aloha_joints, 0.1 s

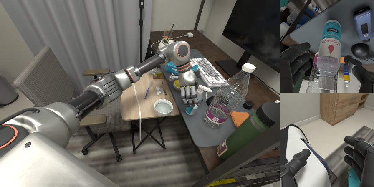R joints -43 84 -35 139 83 -79 -43, -77 -390 671, -90 16 -41, 11 98 14, 70, tips 0 -45 145, 23 43 146, 0 43 146, -23 43 146. L joints 62 16 -47 68 -99 91 38, 616 8 860, -10 -55 -83, 99 -6 -8, 69, tips 0 44 145, 23 -42 147, 0 -43 147, -23 -42 147. Torso joints 576. Base. Head 28 45. Camera 122 38 1309, 63 33 -71, 47 -88 0
[1.085, 0.281, -0.828, 1.179, -1.719, 1.589, 0.663, 0.55, 0.000, 0.044, 0.145, 0.023, -0.042, 0.147, 0.000, -0.043, 0.147, -0.023, -0.042, 0.147, -0.748, 1.463, -0.614, 2.421, 1.442, -1.373, -0.757, 0.55, 0.000, -0.045, 0.145, 0.023, 0.043, 0.146, 0.000, 0.043, 0.146, -0.023, 0.043, 0.146, 0.576, 0.000, 0.000, 0.000, 0.489, 0.784]

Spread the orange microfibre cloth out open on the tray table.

[1.093, 0.288, -0.825, 1.183, -1.712, 1.599, 0.665, 0.59, 0.000, 0.048, 0.145, 0.023, -0.047, 0.147, 0.000, -0.046, 0.147, -0.023, -0.047, 0.147, -0.748, 1.462, -0.614, 2.421, 1.441, -1.373, -0.756, 0.55, 0.000, -0.044, 0.145, 0.023, 0.043, 0.147, 0.000, 0.043, 0.147, -0.023, 0.043, 0.147, 0.577, 0.000, 0.000, 0.000, 0.487, 0.784]
